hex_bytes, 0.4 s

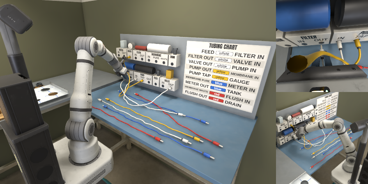R -103 440 1294, 39 80 46, 76 0 -65, 13. Camera 531, -1 40 92, 100 2 0

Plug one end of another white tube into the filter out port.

81C8038088037DD802FFB
